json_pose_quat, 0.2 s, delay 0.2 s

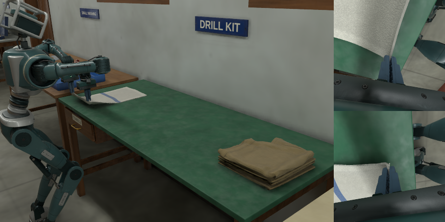R 329 -88 868, 1 0 -100, -100 -7 -1, 3. L 307 150 869, 3 1 -100, -99 -14 -3, 3. Base. Camera -367 -2040 1519, 51 78 -35, 83 -56 -4
{"right": {"position": [0.329, -0.088, 0.868], "rotation": [0.005, -0.732, 0.681, -0.006], "gripper": 0.003}, "left": {"position": [0.307, 0.150, 0.869], "rotation": [0.011, -0.754, 0.657, -0.008], "gripper": 0.003}, "base": [0.000, 0.000, 0.000]}

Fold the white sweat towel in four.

{"right": {"position": [0.329, -0.088, 0.932], "rotation": [-0.004, -0.730, 0.684, 0.003], "gripper": 0.000}, "left": {"position": [0.307, 0.151, 0.934], "rotation": [0.005, -0.751, 0.661, 0.002], "gripper": 0.004}}
